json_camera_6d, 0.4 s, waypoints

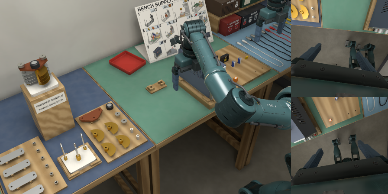R 508 -257 1312, 4 74 67, 89 -33 31, 110. L 161 -57 1142, 4 74 67, 89 -33 32, 110. Base. Camera 1001, -4 -74 -67
{"right": {"position": [0.508, -0.257, 1.312], "rotation": [-0.456, -0.581, 0.674, 0.889, -0.334, 0.314], "gripper": 0.110}, "left": {"position": [0.161, -0.057, 1.142], "rotation": [-0.458, -0.581, 0.673, 0.888, -0.335, 0.315], "gripper": 0.110}, "base": [0.000, 0.000, 0.000]}

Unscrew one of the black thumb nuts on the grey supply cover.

{"right": {"position": [0.508, -0.257, 1.312], "rotation": [-0.456, -0.581, 0.674, 0.889, -0.334, 0.314], "gripper": 0.110}, "left": {"position": [0.161, -0.056, 1.142], "rotation": [-0.458, -0.581, 0.673, 0.888, -0.335, 0.315], "gripper": 0.110}, "base": [0.016, 0.067, 0.046]}
